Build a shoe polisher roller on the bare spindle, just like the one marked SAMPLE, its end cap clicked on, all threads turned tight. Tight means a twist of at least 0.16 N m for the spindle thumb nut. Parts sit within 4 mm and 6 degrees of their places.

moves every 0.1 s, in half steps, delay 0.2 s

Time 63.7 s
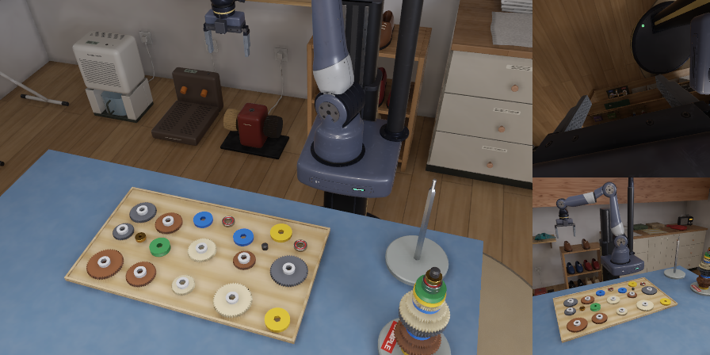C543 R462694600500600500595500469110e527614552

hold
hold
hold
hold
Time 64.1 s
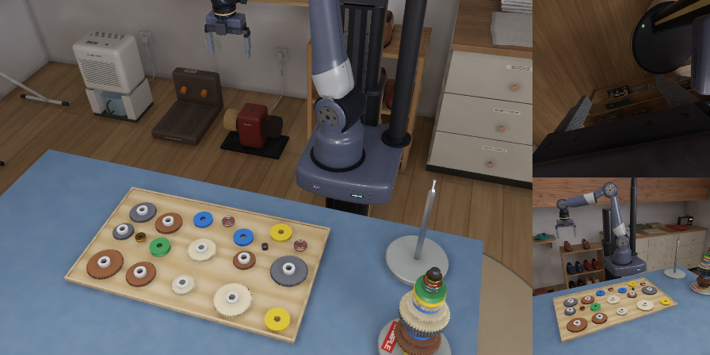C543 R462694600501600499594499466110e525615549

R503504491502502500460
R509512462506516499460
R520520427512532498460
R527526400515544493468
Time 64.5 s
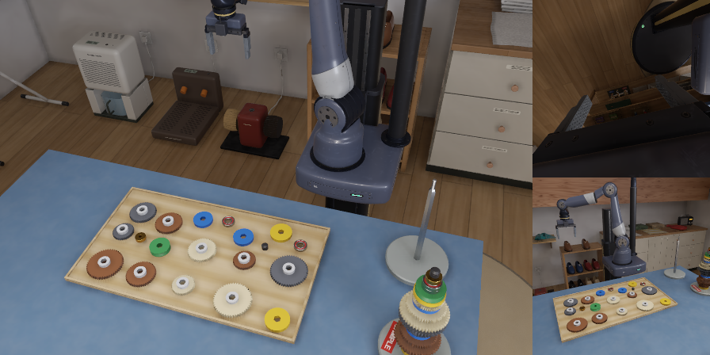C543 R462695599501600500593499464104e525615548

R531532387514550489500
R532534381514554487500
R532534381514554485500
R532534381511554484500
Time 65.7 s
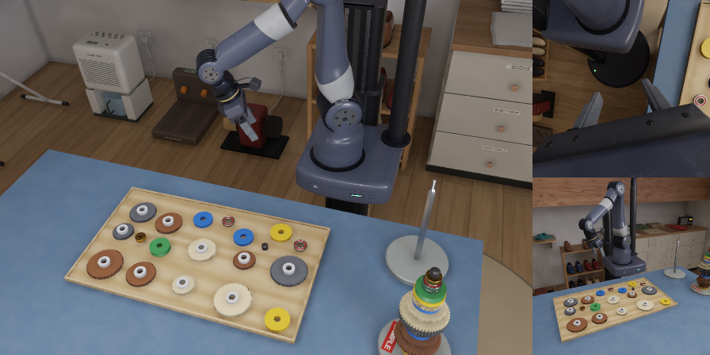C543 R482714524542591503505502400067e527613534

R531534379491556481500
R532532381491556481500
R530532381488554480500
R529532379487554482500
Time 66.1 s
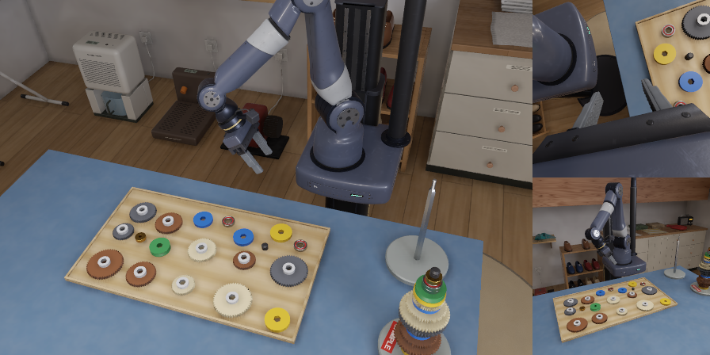C543 R489722498552583481465501406067e518615529

R528532381485554484500
R523526402486546488500
R516520428488534492500
R507510460491520495500
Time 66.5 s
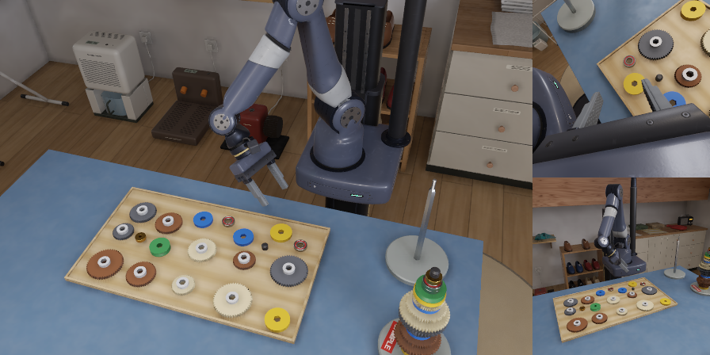C543 R496728473550574455432501427067e513618523

hold
R498502498
hold
R500502500500500500500
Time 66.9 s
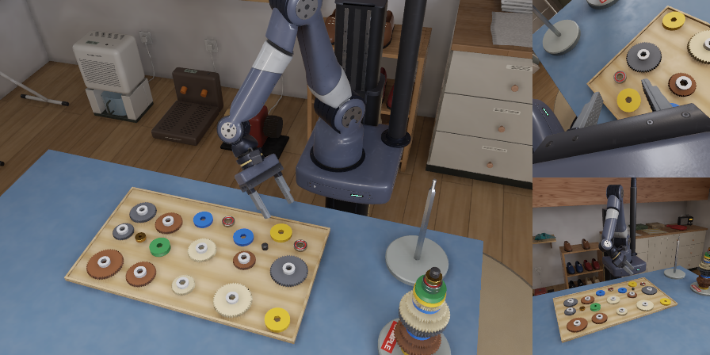C543 R498730466546571446424500436067e511619520

hold
R502524498500496500500
R503562495500492500500
R505584493500490500500
R505586495498492502500
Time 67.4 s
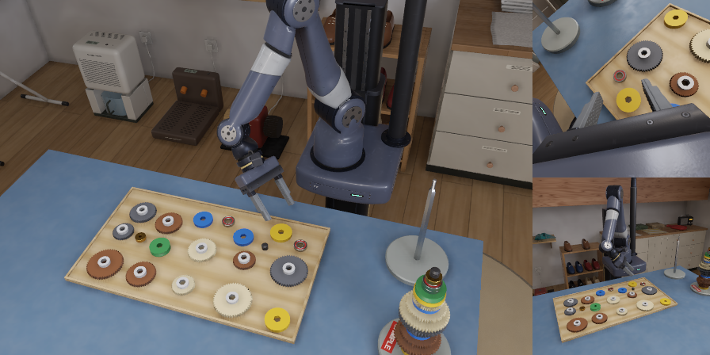C543 R498733466547571447425500434067e510620519

R502566498498496502500
R500538500
R500520500
R502514502
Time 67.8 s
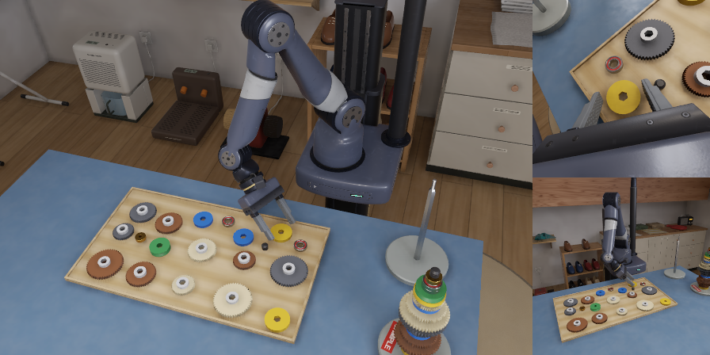C543 R499749465549571449428500430067e496629510

R500510500
R500508500
hold
hold
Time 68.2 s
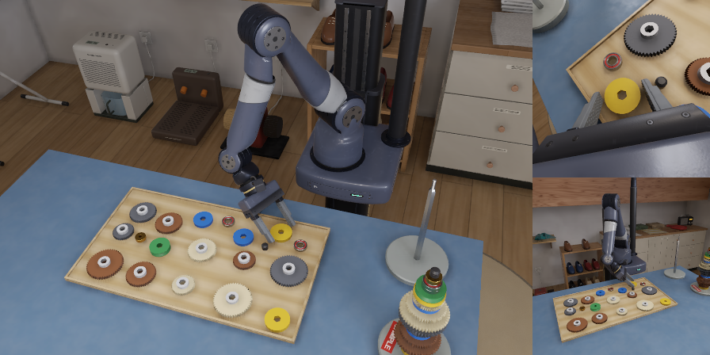C543 R499751465549570449428500430067e493631508

R500508500500500502460
R500508500500500502460
R500508500500500502460
R500508500500500502460
R500508500500500502490
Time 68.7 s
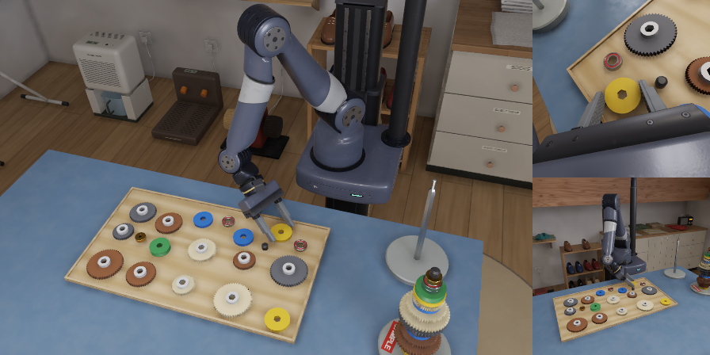C543 R499751465550570449428501430057e493631508

R500508498500500502490
R502486500500500502490
R504446499
R524412498
R556402494
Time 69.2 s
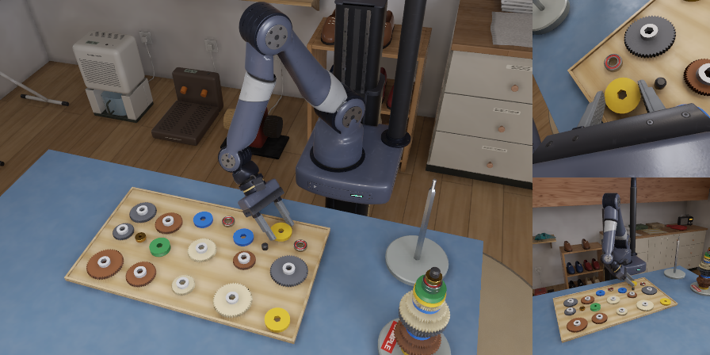C543 R499750465549571449428500431056e494630509

R582406492
R592410490
R594414489
R596416489
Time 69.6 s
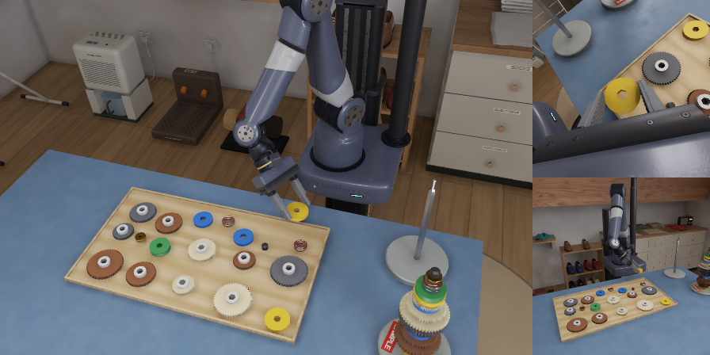C543 R512727463549571450428500431056e517617519

R596416489
R596414489
R594414491
R594414489
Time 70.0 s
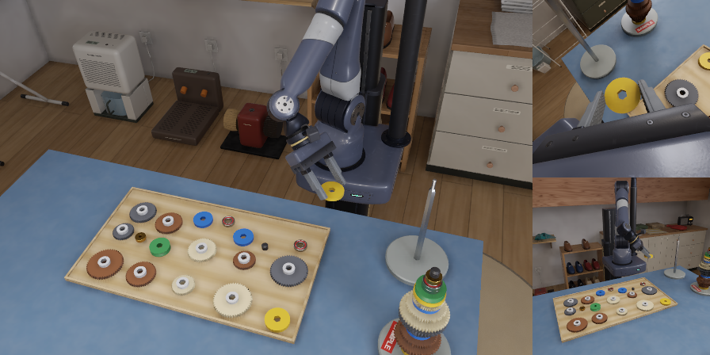C543 R533708460548572450428500431056e542612538

R593414487498500498500
R593414487
R584420491
R568436492
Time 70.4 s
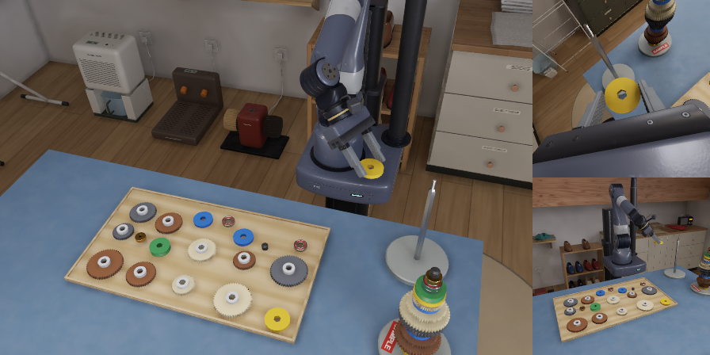C543 R554689458548571449428499431056e550616560

R545458492
R519484495500500498500
hold
R498502500
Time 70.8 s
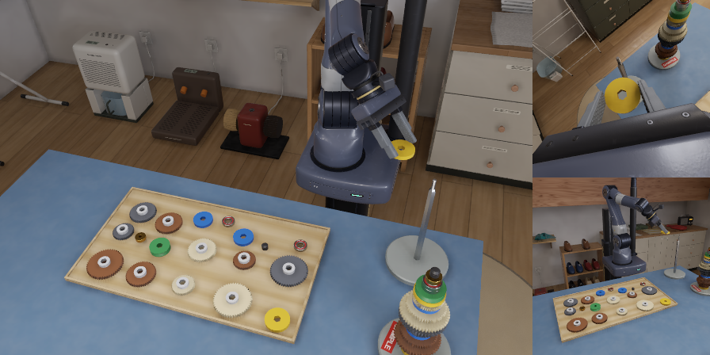C543 R567677457548571449428499431056e543619569

hold
R510502486
R530504462500502498500
R545506443500504498500
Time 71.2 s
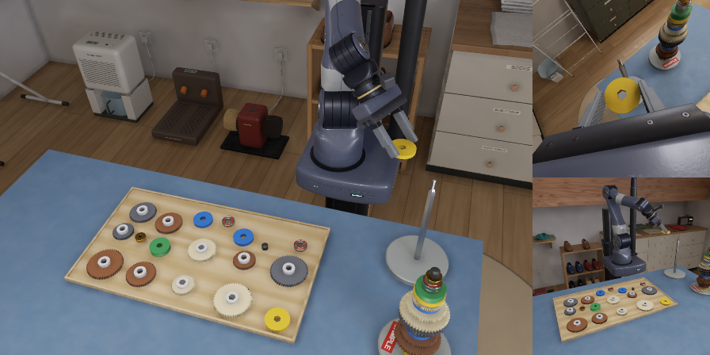C543 R567676456549571449428500431056e543619569

R554506436500506498500
R549514443500506500500
R535530459
R520544476
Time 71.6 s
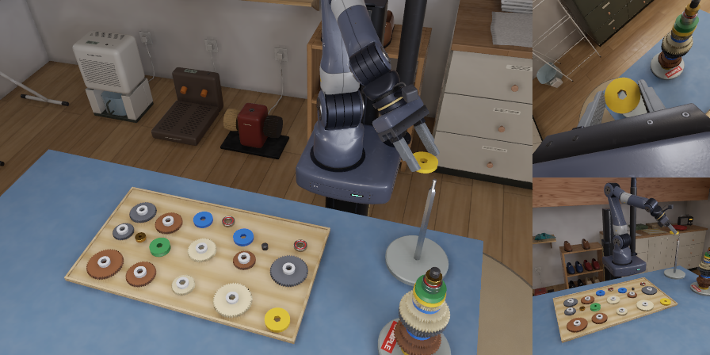C543 R577678444547571448426500433056e538615558

R506552491
R500550500
R498538500
R498528500
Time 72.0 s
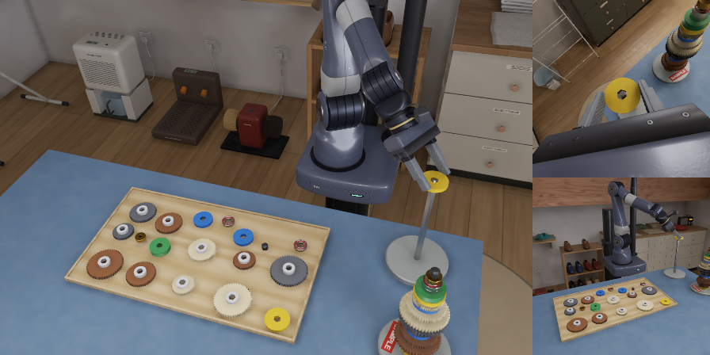C543 R581687440547571447425500434056e539613548

R498524500
R496518503
R496510503
hold
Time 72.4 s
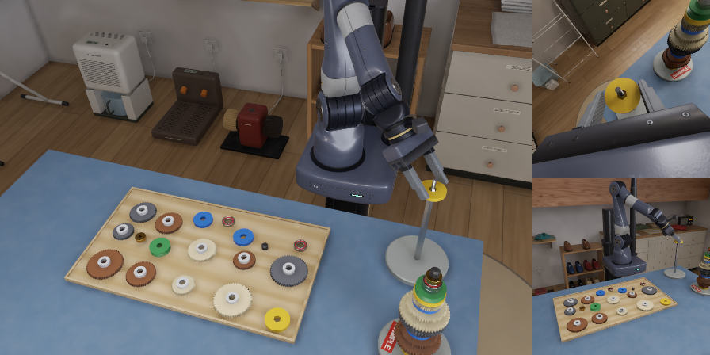C543 R581693440547571447425500434056e539613545

hold
hold
R496538503
R498576500
R498600500
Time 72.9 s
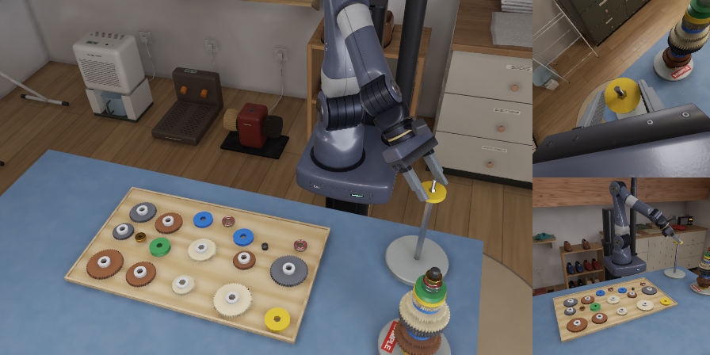C543 R581693440547571447425500434056e539613544

R498608500500500498500
R498608500
R498604500500500500500
R498602502
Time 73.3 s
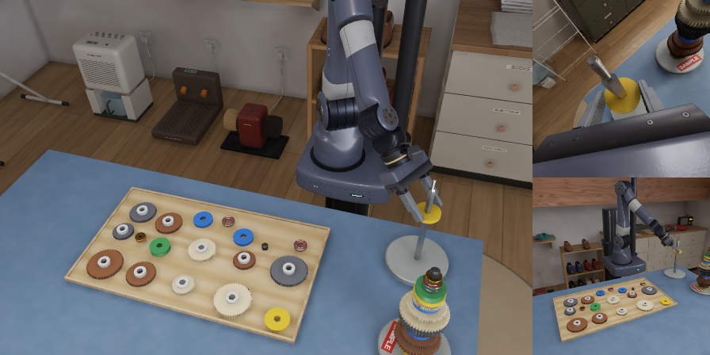C543 R581712440547571447425501434056e542613530

R498604502
R498596500
R498580500
R498556500
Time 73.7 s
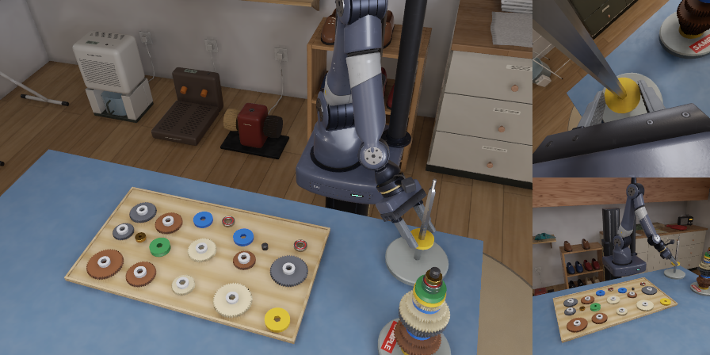C543 R581735440547571447425501434056e547618506

R498532500
R498516500
R498512500
R498508500
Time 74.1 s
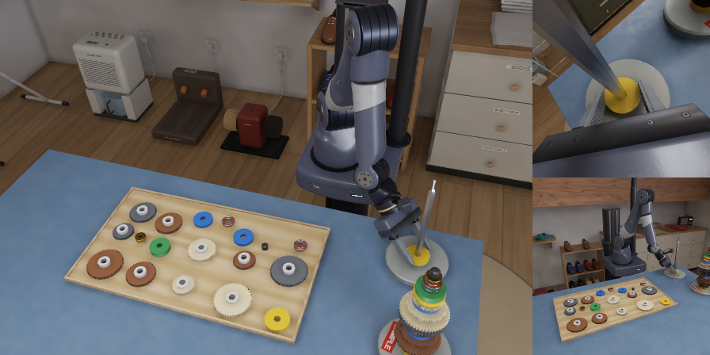C543 R581747440547571447425501434056e549625490

hold
hold
R498504500500500500513
hold
hold
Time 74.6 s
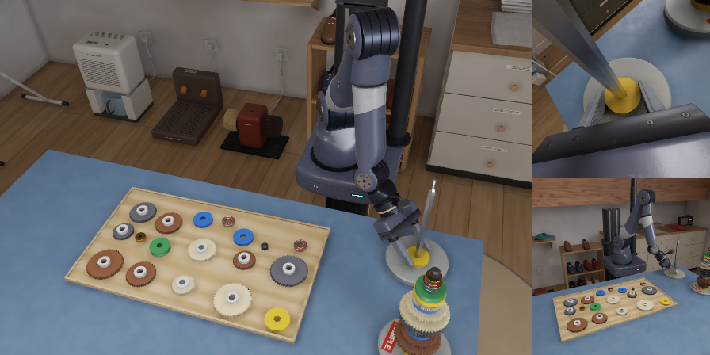C543 R581749440547570447425500434056e550626489

hold
R488492514
R470468536
R446448550
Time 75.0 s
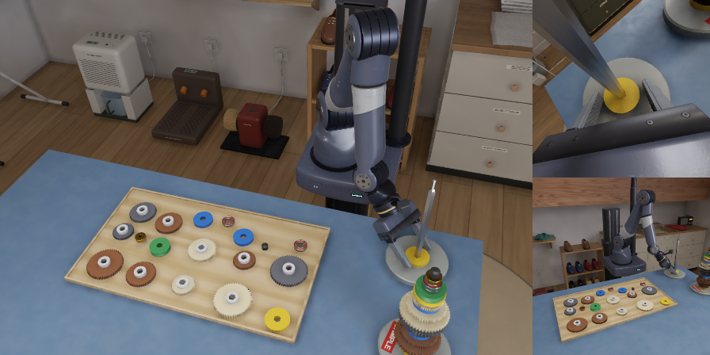C543 R581749440547570447425500434069e550626489

R422446552
R399462536500500502497
R382486513
R373502496
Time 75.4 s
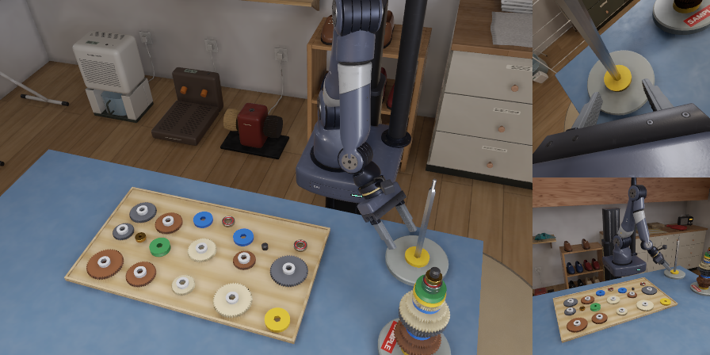C543 R570739449547570447425500434069e541618505

R371508493502502500500
R371508493
R368508491
R368508491
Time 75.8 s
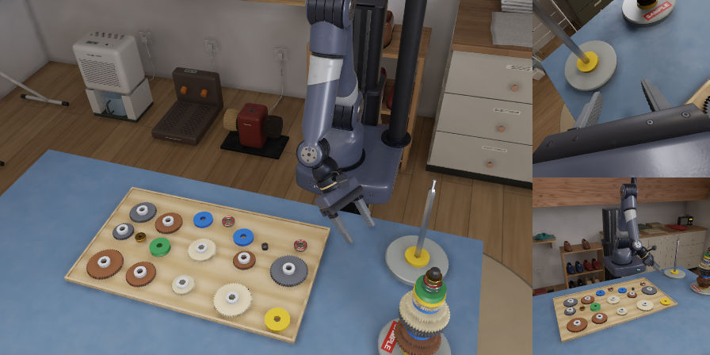C543 R544737450547570447425501434066e528618508

R371506493
R371506493500502502500
R371506493
R371506493
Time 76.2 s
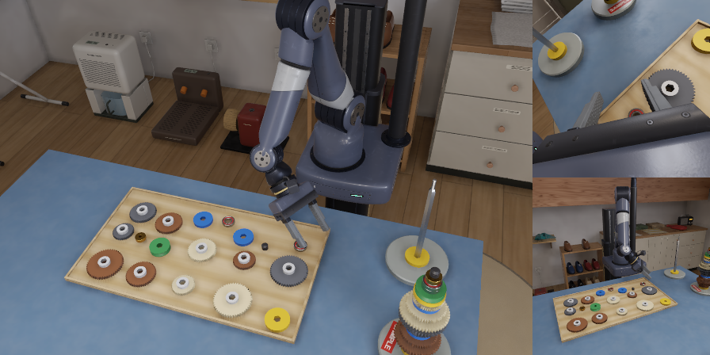C543 R515738448547570447425501434066e513622507

R372506490
R385504492
R408504494
R443504498
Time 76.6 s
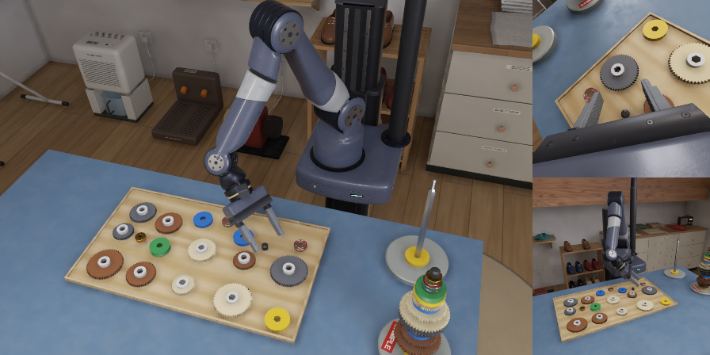C543 R487739446547570446424501435066e499629506

R475502498
hold
hold
hold
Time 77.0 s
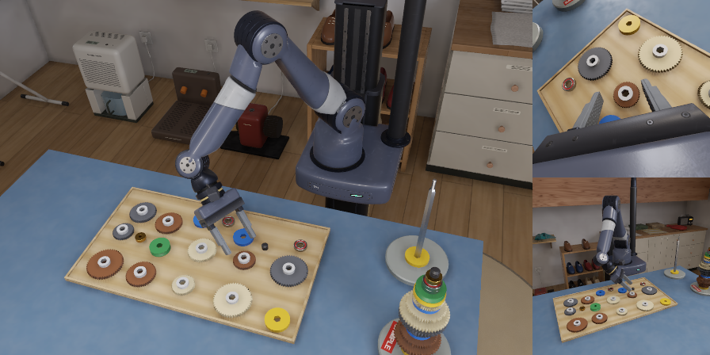C543 R473739446547570447424501435066e492633506

R500502502
hold
R502504502
hold
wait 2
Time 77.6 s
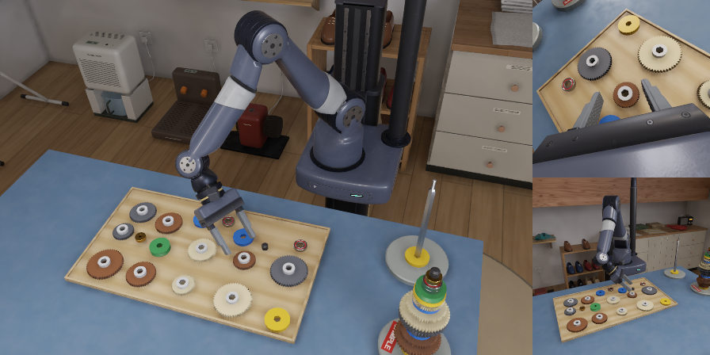C543 R473739446546570446424500435066e492633506

R507524493500500502500
R512546486
R510552488
R505544495
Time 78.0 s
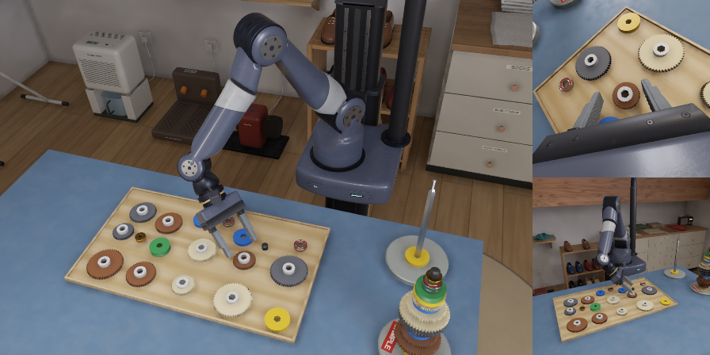C543 R475743444546571447424500435066e491634505

R502534500
R500522500
R500512502
hold
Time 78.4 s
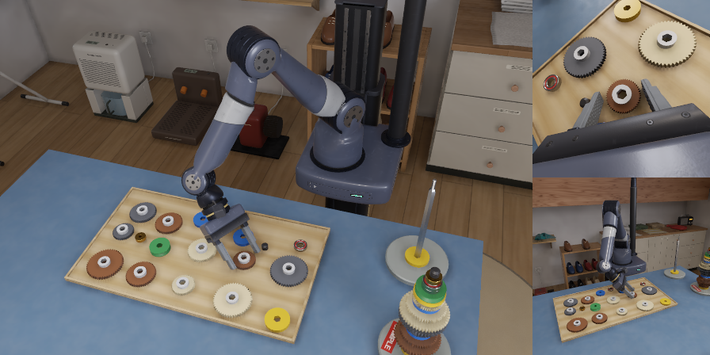C543 R475751443546571447424500435066e487639500

hold
R500506500500500502460
R500506500500500502460
R500506500500500502460
R502506500500500502460
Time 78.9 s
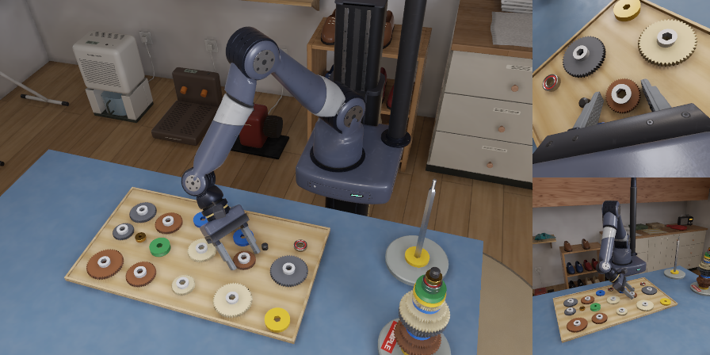C543 R475751443546571447424501435061e486640500

R500506500498500502490
R500506500498500502490
R502484500500500502490
R504444499
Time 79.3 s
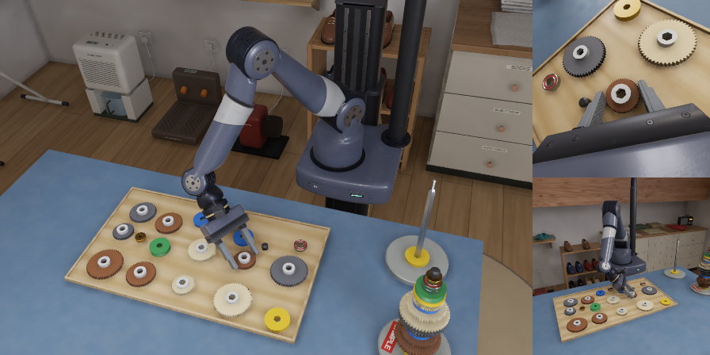C543 R475751443546570446424500435056e487640500

R529414501500492500500
R563410501500480500500
R589414496500472500500
R601422496500470498500
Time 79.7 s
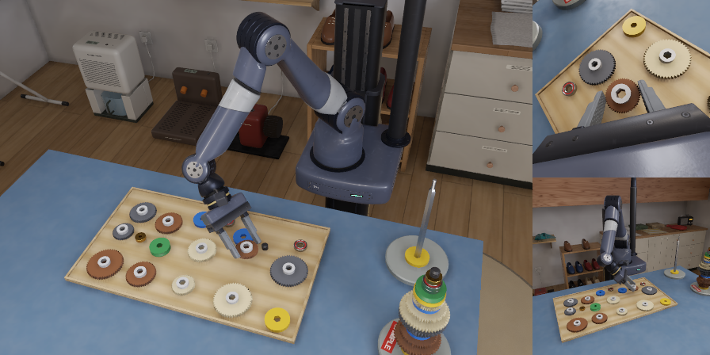C543 R480738443548571448427500432056e493633503

R607424497500468498500
R608426499500466498500
R608426499500466498500
R607426497500466498500
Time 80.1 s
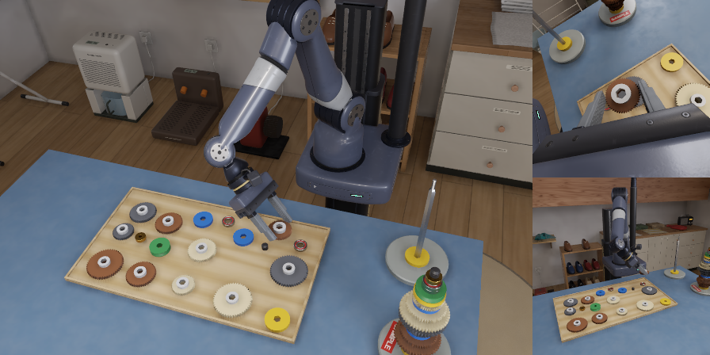C543 R502720442558571461444500417056e510623508

R607426497500466500500
R605426498500468498500
R607426497500468498500
R607426497500466498500
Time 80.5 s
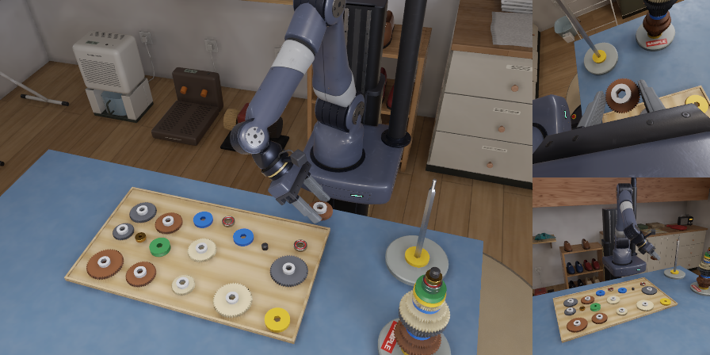C543 R525704441566572477467500406056e524617513

R605426498500466498500
R605424498500468498500
R597432497500470498500
R577446499500476498500
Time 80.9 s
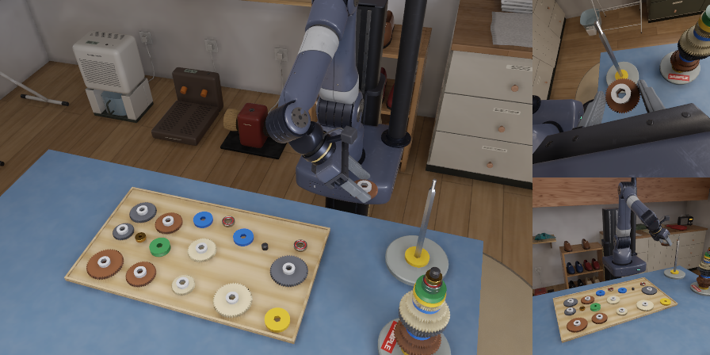C543 R548687441570572494491500400056e533615518

R551464499500484498500
hold
R502498500
hold
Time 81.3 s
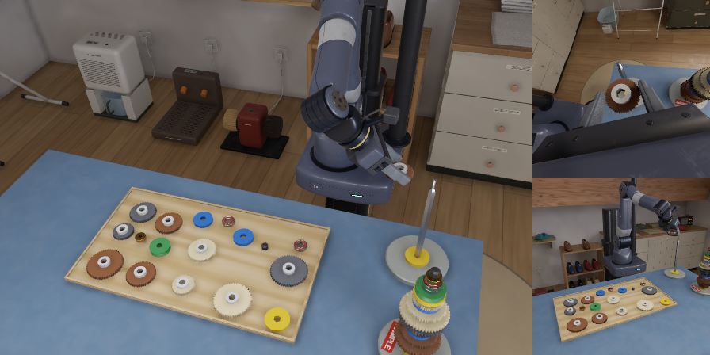C543 R563677440570572505507500400056e537614518

R500502500
hold
hold
R498502500
hold
R498502500
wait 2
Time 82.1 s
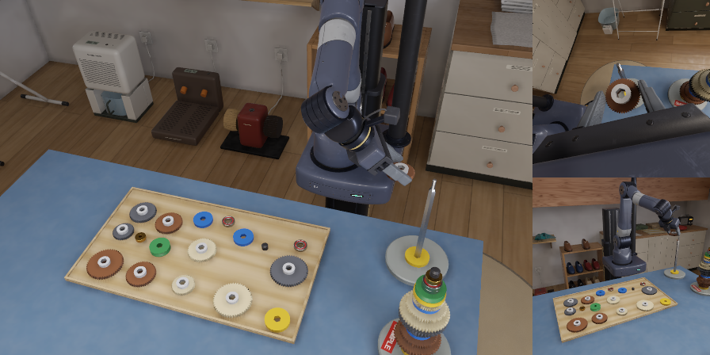C543 R563677440570571504507500400056e537614518

R533504504500496500500
R568506506502494500500
R582510506500492498500
R574518507500494498500
R550534505500496498500
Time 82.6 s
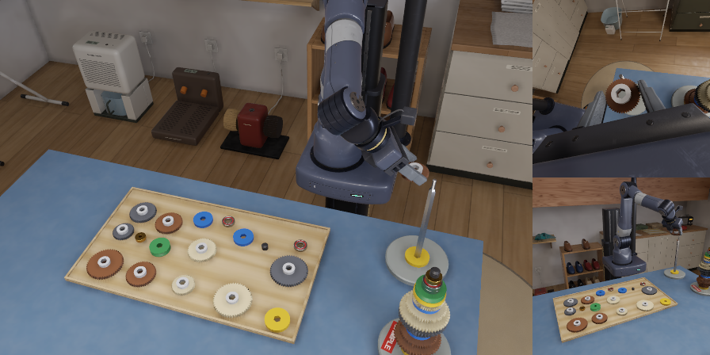C543 R572677440570571507510500401056e539614518

R523550504
R504556501
R498560502
R498570500
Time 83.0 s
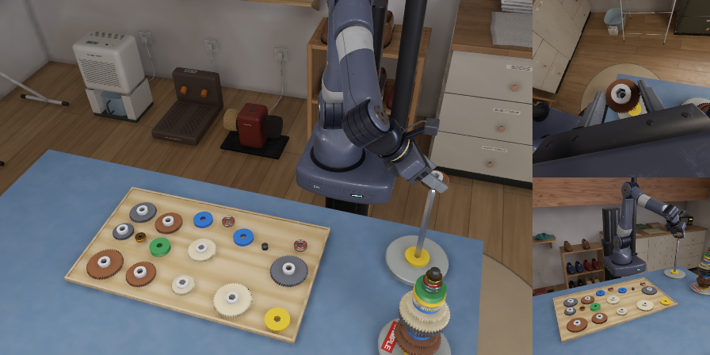C543 R582686441570570509513500401056e541615515

R498584500
R498598500
R498608500
R498614500
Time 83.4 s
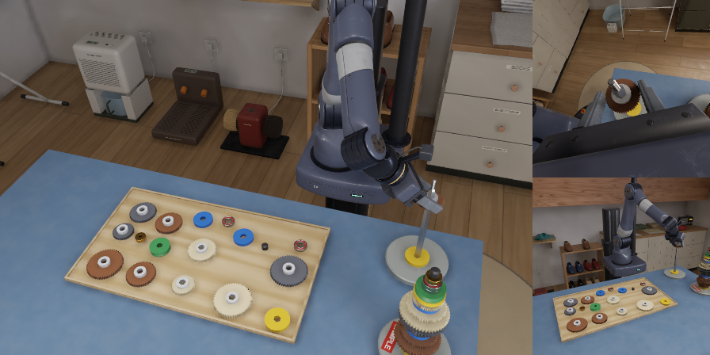C543 R582702441571570509513500401056e541616509

R498614500
R498614500
R498612500
R498594500
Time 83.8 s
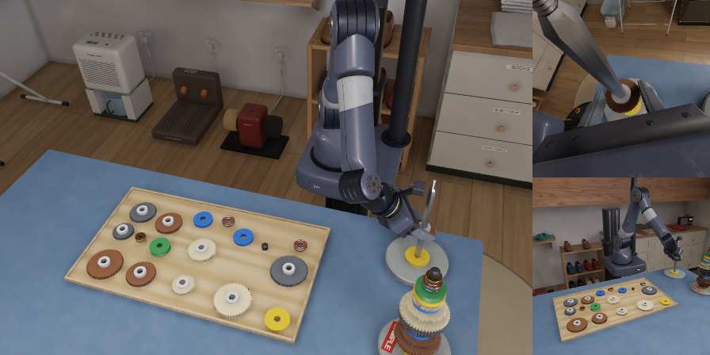C543 R582727441571570509513500401056e541622494

R498572500
R498544500
R498522500
hold
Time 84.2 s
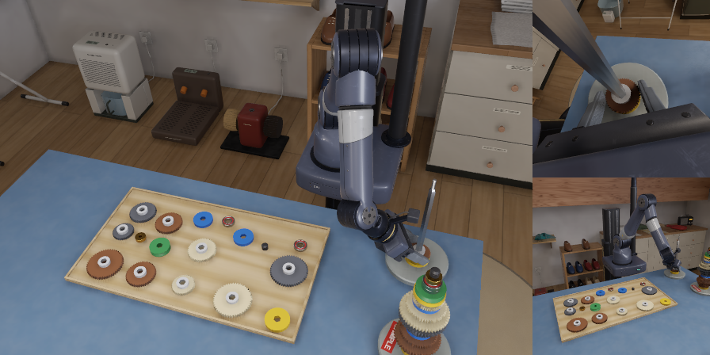C543 R582745441571570509513500401056e540632480

R498506500
hold
hold
R498506500500500502513
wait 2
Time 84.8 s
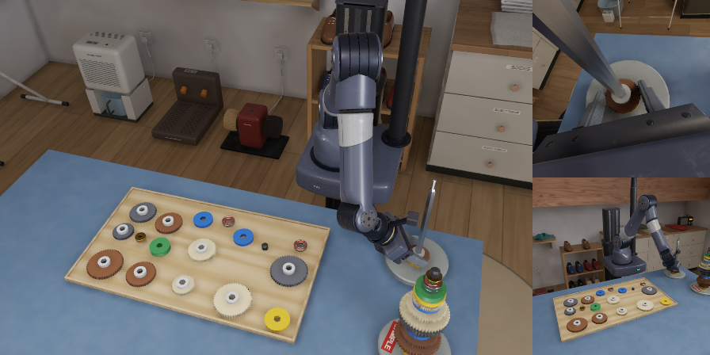C543 R582746441571570509513500401056e540633478

R500502502498500500500
R484486499
R453462496
R420446494500502500500
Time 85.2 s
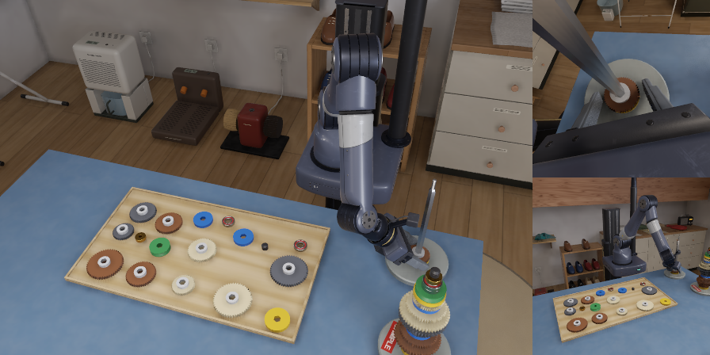C543 R582747441570571509513500401069e540633478

R399446492500506500500
R383462494500514500516
R374486498500522500500
R370502501500526500500
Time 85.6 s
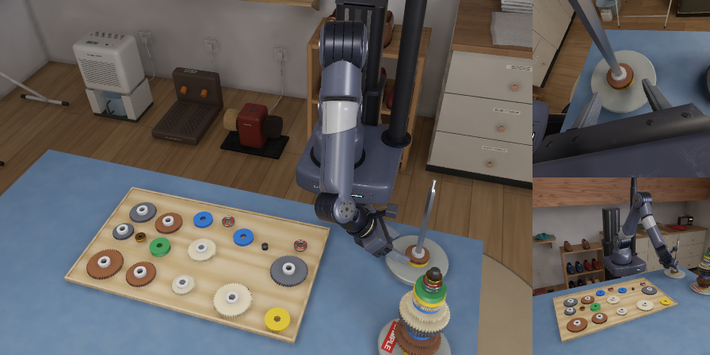C543 R566737439570571507510500401069e533628485

R370506501500528500500
R370506501500528500500
R370508501502528500500
R370508501502528502500
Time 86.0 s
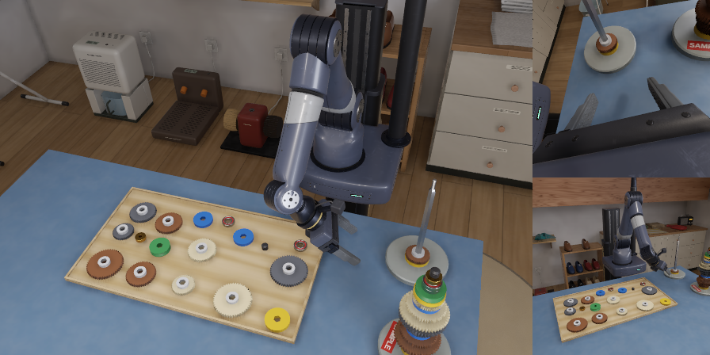C543 R539735439571570494492500400085e519628490

R370506501500528502500
R370506501500528500500
R370506499500528500500
R372506498500528502500
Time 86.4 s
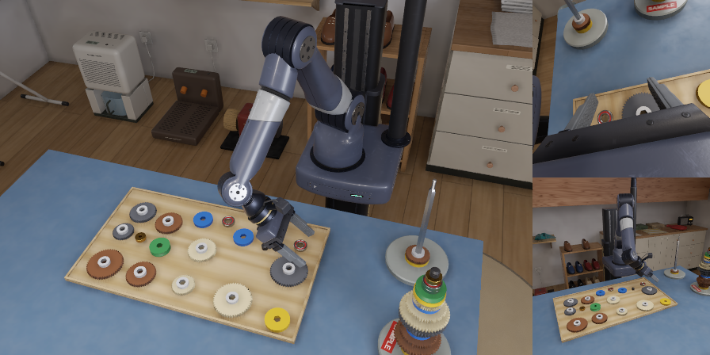C543 R510736439568570479471500404085e505631493

R372506498500528502500
R372508500500528500500
R370508501500528500500
R372506498500528502500
